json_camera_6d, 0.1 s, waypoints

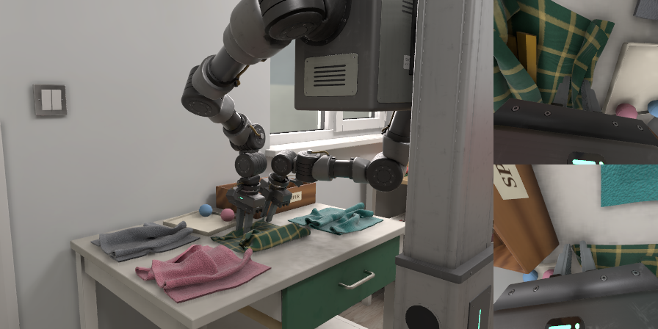R 67 175 1403, -26 87 42, 64 48 -60, 17. L -11 197 1263, -11 96 27, -67 -28 69, 23. Base. Camera 410, 0 -99 -15
{"right": {"position": [0.067, 0.175, 1.403], "rotation": [0.722, -0.112, 0.682, 0.642, 0.476, -0.601], "gripper": 0.017}, "left": {"position": [-0.011, 0.197, 1.263], "rotation": [-0.731, 0.106, -0.674, -0.673, -0.277, 0.686], "gripper": 0.023}, "base": [0.000, 0.000, 0.000]}

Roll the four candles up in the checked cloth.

{"right": {"position": [0.067, 0.174, 1.403], "rotation": [0.727, -0.103, 0.678, 0.637, 0.469, -0.612], "gripper": 0.009}, "left": {"position": [-0.011, 0.197, 1.263], "rotation": [-0.726, 0.113, -0.678, -0.678, -0.278, 0.680], "gripper": 0.015}, "base": [0.000, 0.000, 0.000]}
